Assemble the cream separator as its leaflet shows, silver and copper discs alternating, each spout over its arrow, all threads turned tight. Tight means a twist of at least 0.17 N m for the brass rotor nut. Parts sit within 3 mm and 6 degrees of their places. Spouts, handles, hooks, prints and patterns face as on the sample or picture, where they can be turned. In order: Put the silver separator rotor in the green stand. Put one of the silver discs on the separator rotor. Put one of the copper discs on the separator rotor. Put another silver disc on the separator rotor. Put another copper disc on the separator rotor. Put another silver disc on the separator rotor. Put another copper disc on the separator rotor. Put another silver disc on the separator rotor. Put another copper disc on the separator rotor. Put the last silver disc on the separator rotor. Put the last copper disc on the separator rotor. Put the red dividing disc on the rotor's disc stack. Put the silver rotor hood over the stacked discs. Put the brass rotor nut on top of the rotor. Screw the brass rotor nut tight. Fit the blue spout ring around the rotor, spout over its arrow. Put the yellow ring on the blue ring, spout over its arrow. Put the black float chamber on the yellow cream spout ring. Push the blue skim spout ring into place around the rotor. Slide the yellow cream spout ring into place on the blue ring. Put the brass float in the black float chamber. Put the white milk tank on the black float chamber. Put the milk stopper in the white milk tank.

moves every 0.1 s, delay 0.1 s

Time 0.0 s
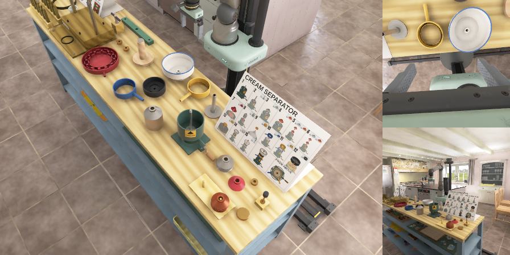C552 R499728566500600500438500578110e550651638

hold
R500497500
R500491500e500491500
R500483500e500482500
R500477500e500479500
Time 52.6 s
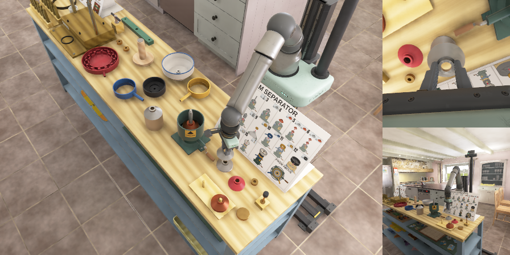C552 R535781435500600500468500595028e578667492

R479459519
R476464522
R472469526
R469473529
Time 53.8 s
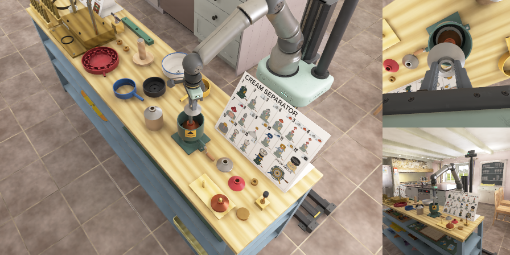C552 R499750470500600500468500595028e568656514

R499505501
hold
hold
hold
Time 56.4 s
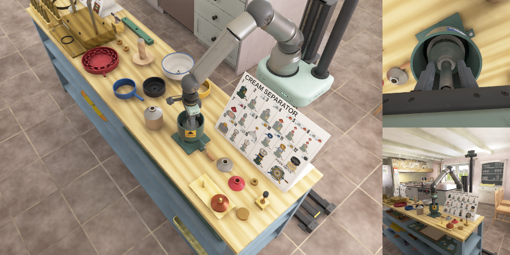C552 R498774470500600500468500595041e562663510

R503451494
R504450489500499501500
R507457479500497502500
R511468467499496502500
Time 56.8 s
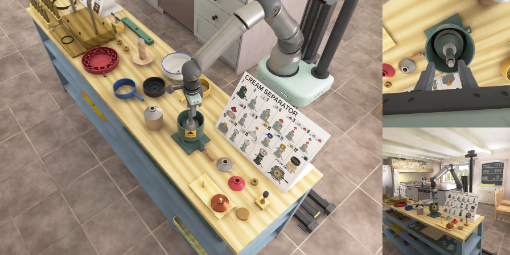C552 R499753466498600500467500594041e569656512

R514486458499495503503
R515506456499495504500
R515520455498495504500
R514525456498495503500
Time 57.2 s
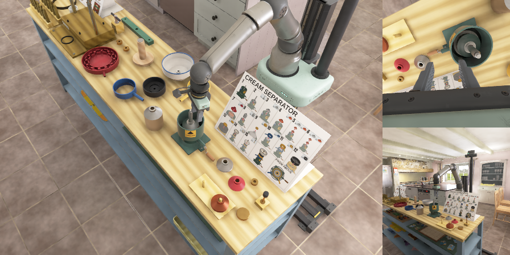C552 R506750448494600498460499592044e572660505

R514526456498495503500
R515527456498495504500
R515527456498495504500
R515526457498494503500
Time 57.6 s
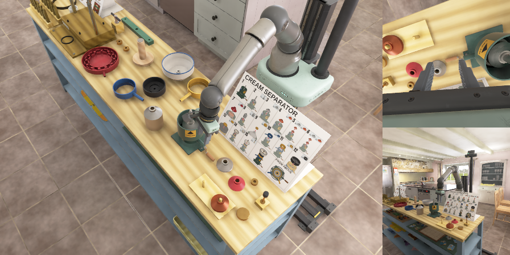C552 R512761428489599495453499588044e573669493

R514526457497495503503
R515526457497495504500
R515526457498495504500
R514527456498495503500
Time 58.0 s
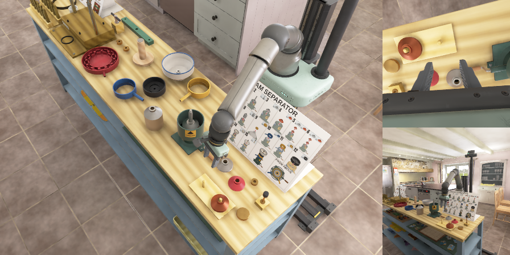C552 R519773409484598491446500584047e575681482

R514529457497495503500
R514531460497495503500
R512530466498496503500
R508528474498497502500
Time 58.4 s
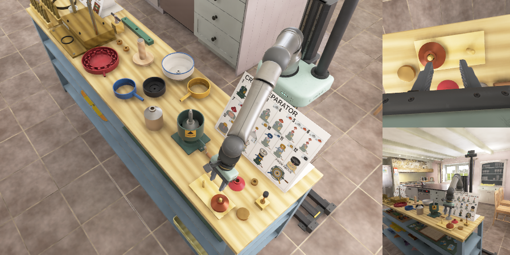C552 R525786390481597486440500580047e577699472

R505522484498498501500
R502515493
R501508498
R500503500
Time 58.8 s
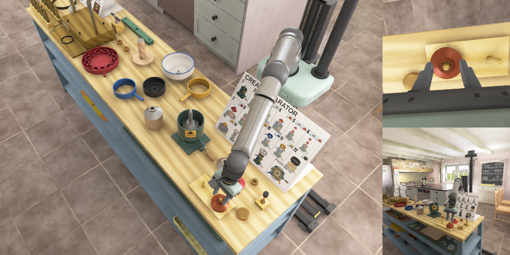C552 R527795384480597484438500579047e577706469

R500500500
hold
hold
R500505500
R500510500500499501500
